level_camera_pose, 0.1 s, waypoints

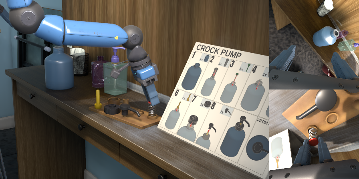R 62 410 1345, 32 94 11, -33 0 94, 23. L -519 219 1678, 49 76 42, 87 -39 -30, 94. Base. Camera 483, 0 27 96, 100 -1 0
R516602586532594511467500594023 L370555669549576542587461470094 B500500500

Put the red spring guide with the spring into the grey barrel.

R512597590532594511467500594012
